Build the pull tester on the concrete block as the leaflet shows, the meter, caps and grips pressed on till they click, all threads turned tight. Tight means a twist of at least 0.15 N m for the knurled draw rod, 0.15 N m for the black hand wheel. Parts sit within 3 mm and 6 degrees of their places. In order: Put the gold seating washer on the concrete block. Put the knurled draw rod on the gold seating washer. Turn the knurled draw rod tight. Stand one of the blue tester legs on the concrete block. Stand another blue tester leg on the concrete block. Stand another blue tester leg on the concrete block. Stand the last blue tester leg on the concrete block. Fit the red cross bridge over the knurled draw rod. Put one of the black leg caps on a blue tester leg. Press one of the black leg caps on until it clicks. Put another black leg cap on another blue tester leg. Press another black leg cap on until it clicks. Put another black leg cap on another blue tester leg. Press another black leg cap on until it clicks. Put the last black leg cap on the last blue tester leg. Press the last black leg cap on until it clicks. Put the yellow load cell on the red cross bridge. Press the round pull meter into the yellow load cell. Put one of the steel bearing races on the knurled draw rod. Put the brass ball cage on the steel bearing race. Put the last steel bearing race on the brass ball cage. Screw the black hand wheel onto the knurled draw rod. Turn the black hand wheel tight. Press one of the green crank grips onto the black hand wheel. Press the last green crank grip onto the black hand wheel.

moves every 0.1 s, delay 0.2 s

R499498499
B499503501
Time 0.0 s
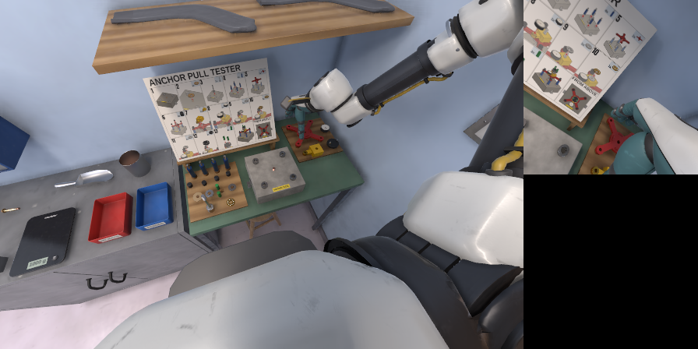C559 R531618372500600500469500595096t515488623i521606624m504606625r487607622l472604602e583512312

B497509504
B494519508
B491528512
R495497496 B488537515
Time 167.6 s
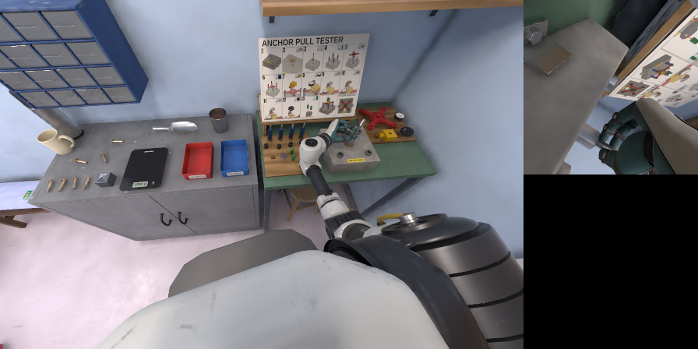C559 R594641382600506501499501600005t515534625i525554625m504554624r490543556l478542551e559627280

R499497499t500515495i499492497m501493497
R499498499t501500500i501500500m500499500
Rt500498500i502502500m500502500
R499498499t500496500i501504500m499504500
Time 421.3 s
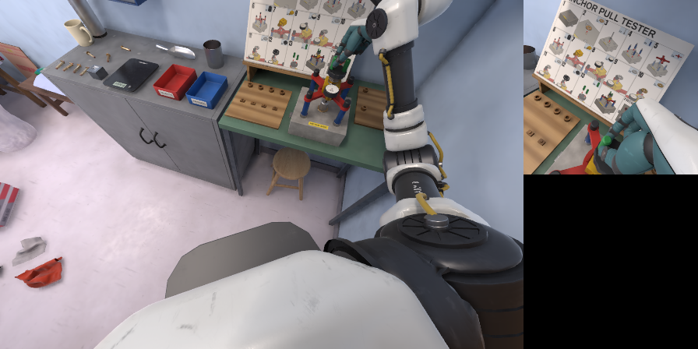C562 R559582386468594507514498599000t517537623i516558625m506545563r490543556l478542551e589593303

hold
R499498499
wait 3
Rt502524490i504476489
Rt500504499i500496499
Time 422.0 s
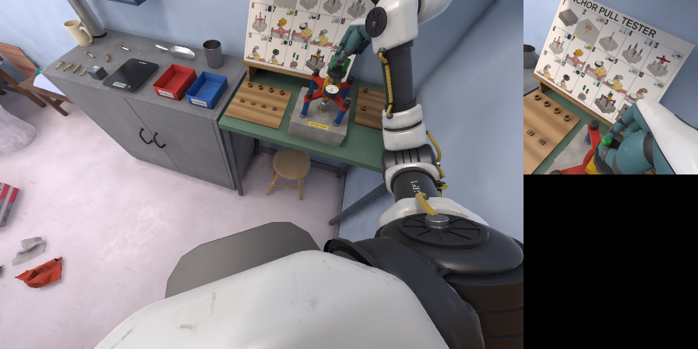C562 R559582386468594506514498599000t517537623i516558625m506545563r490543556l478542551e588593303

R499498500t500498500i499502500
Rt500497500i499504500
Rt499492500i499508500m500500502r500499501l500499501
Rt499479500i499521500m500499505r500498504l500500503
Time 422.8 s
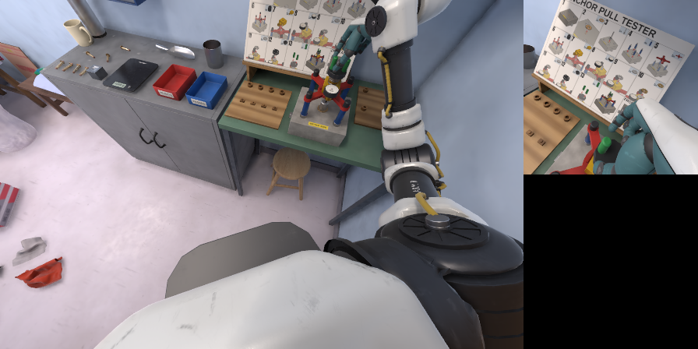C562 R558582386468594506514498599035t516512624i515581625m506543567r490541560l478541554e588593303

Rm500500503r500500502l500500502
Rr500500502
hold
Rl501499501
R499495499
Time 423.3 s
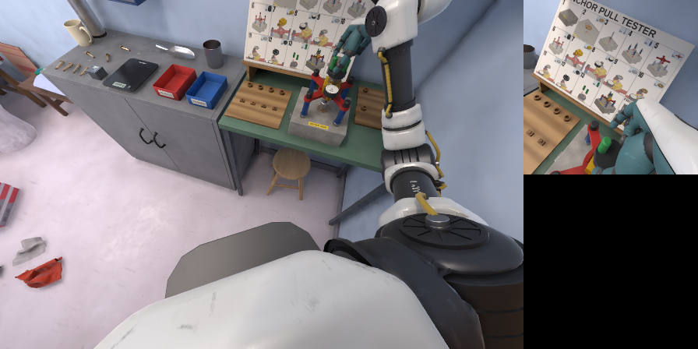C562 R558582386468594506514498599040t515509624i515584625m506543574r490541566l478540559e588593303

R500487498
R502476496500498500500
R506465490500495500500
R511458484500492500500
R514454479499490501500
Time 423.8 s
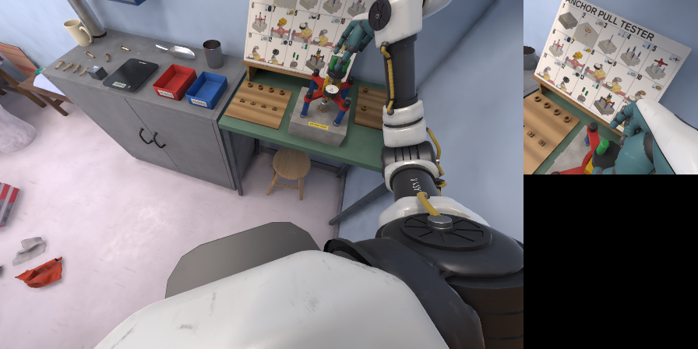C562 R559578386468594506514498599040t515509624i515584625m506543574r490541566l479539560e588591305

R514455479499490501500
R510463482499491500500
R506474487499494499500
R502487493
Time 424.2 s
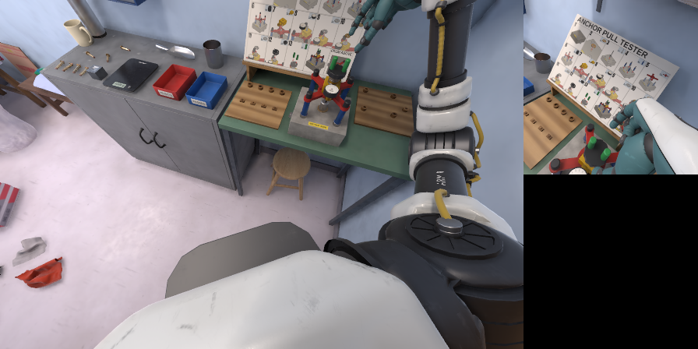C562 R564562379467594501502499600040t515509624i515584625m506543574r490541566l479539560e597578305

R500494497500499500500
hold
hold
hold
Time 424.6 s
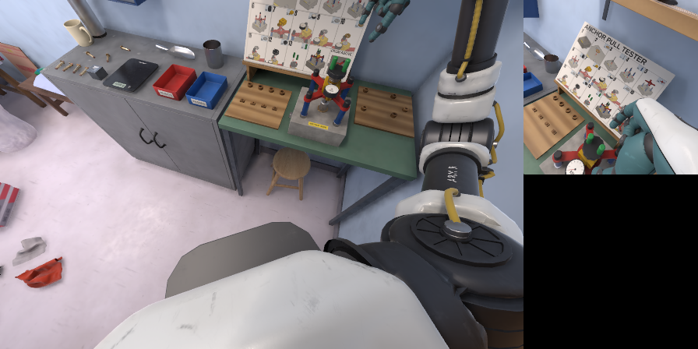C562 R566555376467595499496500600040t515509624i515584625m506543574r490541566l479539560e598574306

hold
hold
hold
hold
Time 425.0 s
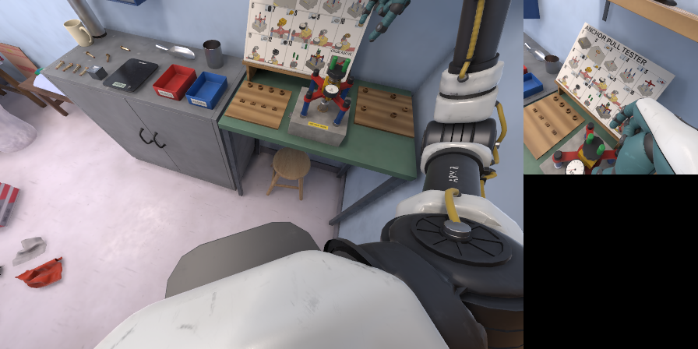C562 R566555376467594499496500600040t515509624i515584625m506543574r490541566l479539560e599574305

hold
hold
hold
hold
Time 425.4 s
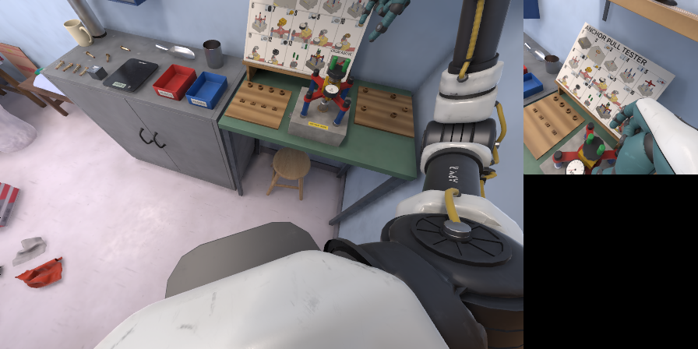C562 R566555376467594499496500600040t515509624i515584625m506543574r490541566l479539560e599574305

hold
hold
hold
hold
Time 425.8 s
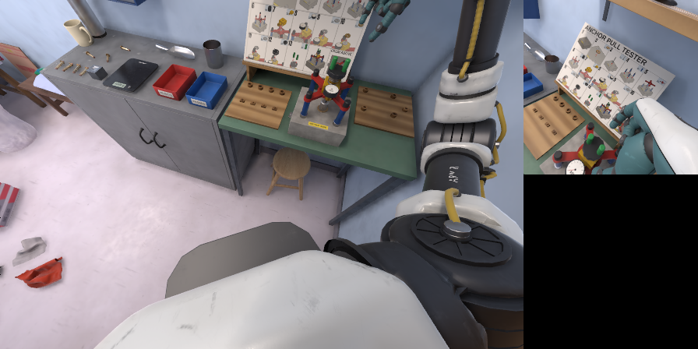C562 R566555376467594499496500600040t515509624i515584625m506543574r490541566l479539560e599574305

done
